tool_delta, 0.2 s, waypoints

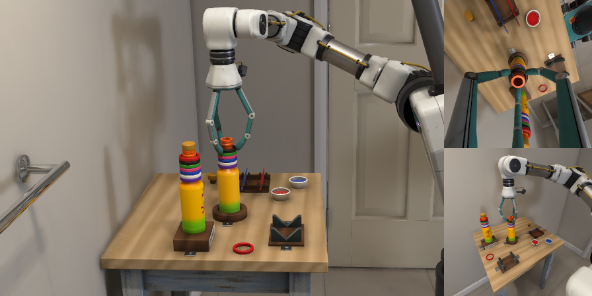R -9 451 1446, 0 100 0, 42 0 -91, 41, tips 0 -26 199, 23 13 199, -25 14 199. Camera 636, -1 30 95, 100 5 0

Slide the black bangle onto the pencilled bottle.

R501500500500500500486t500511498i485491496m515491495
